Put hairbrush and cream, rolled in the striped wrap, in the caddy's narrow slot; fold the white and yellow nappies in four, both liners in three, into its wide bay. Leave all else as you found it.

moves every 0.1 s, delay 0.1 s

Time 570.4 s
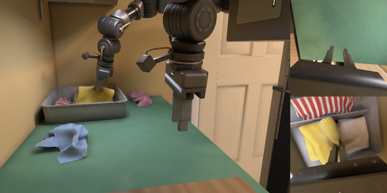C513 R441548489466589531482462591008e498453505 L515541359498599513482486597030e552456303

R497512511498500497500
R498512510498500497500
R499512509498500498500
R499511508498499498500
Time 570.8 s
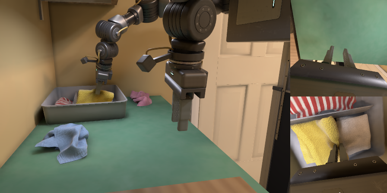C513 R439554493470591529481465592008e499458507 L515541359498599513482486597030e552456303

R499512507498499498500
R499512506497500497500
R499512506497500498500
R499511505497500498500
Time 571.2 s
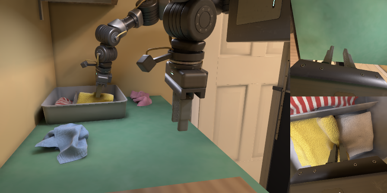C513 R439558496473592527479467592008e499461508 L515541359498599513482486597030e552456303

R499511505497500498500
R499511504498500497500
R499510503498500497500
R500509501
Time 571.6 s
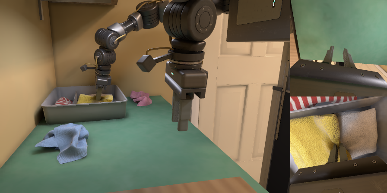C513 R438562498476594524478471593008e499464508 L515541359498599513482486597030e552456303

R500506501499500498500
hold
R500502501
R500502501499500500500
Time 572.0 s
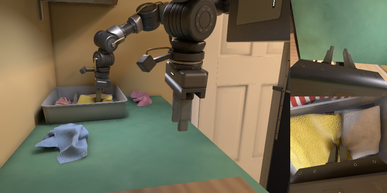C513 R438565498478595523478472593008e500466506 L515541359498599513482486597030e552456303

hold
hold
R500500500
R500500500500500500510
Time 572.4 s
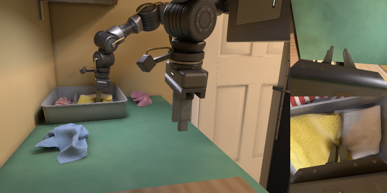C513 R438565498478595522478473594008e500467507 L515541359498599513482486597030e552456303

hold
R500499501500500500520
R500497501
R500494501
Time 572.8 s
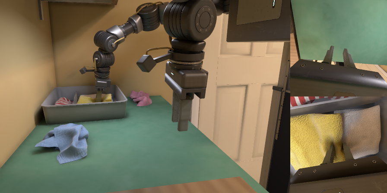C513 R438564498478595523478473594028e500466507 L515541359498599513482486597030e552456303

R501492501
R501488501499500501500
R501484502499500502500
R502480502499500503503
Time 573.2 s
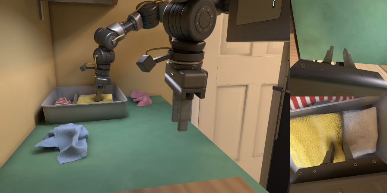C513 R439561499477595522478473594028e499464509 L515541359498599513482486597030e552456303

R503477502499500503500
R506475501500500504500
R509473501501500505500
R512471501502499507500
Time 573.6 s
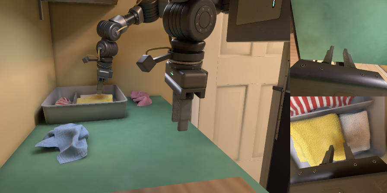C513 R441551499472593522479472594031e500454519 L515541359498599513482486597030e552456303

R515471502502499507500
R518473502501500505500
R522476502500500502500
R524479503499500500500
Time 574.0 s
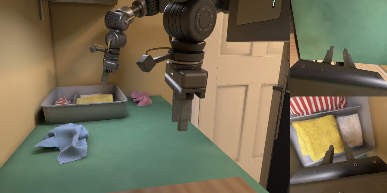C513 R446541500465591523481469593031e501448526 L515541359498599513482486597030e552456303

R526480503
R524482503498500499500
R520486503e505486512
R512492502
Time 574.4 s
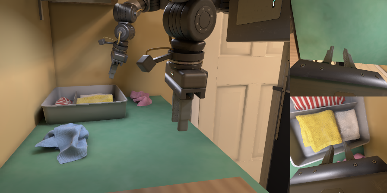C513 R456534501465591521481471594031e503442533 L515541359498599513482486597030e552456303

R506497501
hold
hold
hold
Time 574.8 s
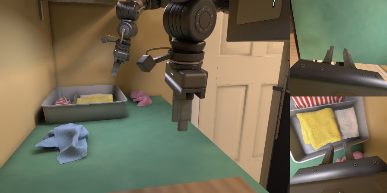C513 R458532501465591521480471594031e504440535 L515541359498599513482486597030e552456303

R501502495498503500500
R502504489496507500504
R502507480493512499500
R501509475492515498508
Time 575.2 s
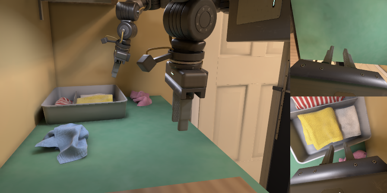C513 R458533499467592520486474596034e504441534 L515541359498599513482486597030e552456303

R502511472491517498500
R502511471490517498503
R503511472490517499500
R502511473490517498503
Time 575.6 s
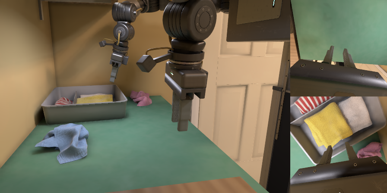C513 R459537488473595515507487599042e501445527 L515541359498599513482486597030e552456303

R502514474491517497500
R502517476491516496500
R502522478492515495500
R502525481492514494504
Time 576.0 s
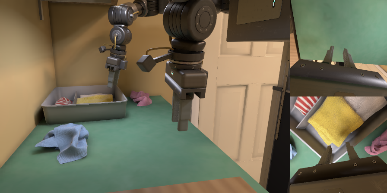C513 R460543478480598508529498596045e500450521 L515541359498599513482486597030e552456303

R502527482492514493500
R502527483492514493500
R502523485494512494500
R501517489495508496500
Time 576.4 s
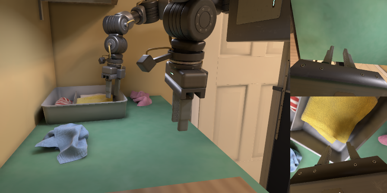C513 R461553471490600501547504588049e500459516 L515541359498599513482486597030e552456303

R501509494497504498500
hold
hold
hold
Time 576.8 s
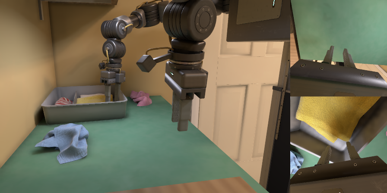C513 R461557469493600498552505586049e500463514 L515541359498599513482486597030e552456303

hold
R499504500500500499500
R499508501501501498500
R498515501501501497500
R497518501501500497500
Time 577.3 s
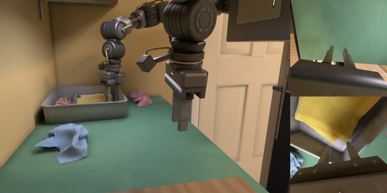C513 R461558469494600499552504585049e500464513 L515541359498599513482486597030e552456303

R498519501501500497500
R499516501
R500514500
R500513501
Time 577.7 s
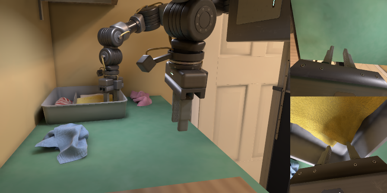C513 R460566470498600500553501585049e500469507 L515541359498599513482486597030e552456303

R500510500
R500507500
hold
hold
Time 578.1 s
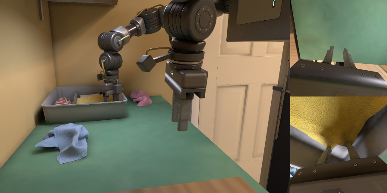C513 R460569470498600500552501585049e501471506 L515541359498599513482486597030e552456303

hold
hold
R500501500
R500502500
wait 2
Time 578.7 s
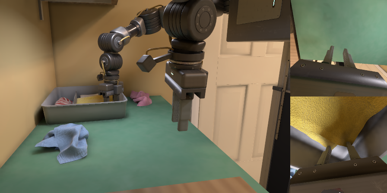C513 R460570470498600500552501585049e501471506 L515541359498599513482486597030e552456303

hold
R500501500500500499496
R500502500
hold
hold
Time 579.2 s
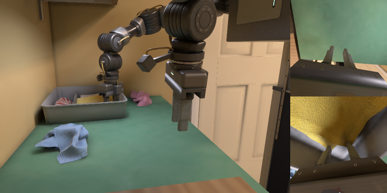C513 R460570470499600500552500585045e501471505 L515541359498599513482486597030e552456303

hold
hold
R500502500
hold
hold
hold
hold
hold
hold
hold
hold
hold
hold
R500502500
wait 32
R500502500499500501494
hold
hold
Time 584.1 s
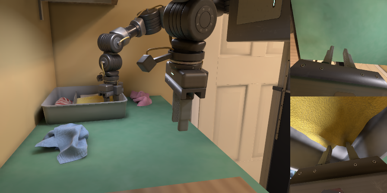C513 R460570470498600501552500585044e501472505 L515541359498599513482486597030e552456303

hold
R500502499500500500495
hold
R499502500
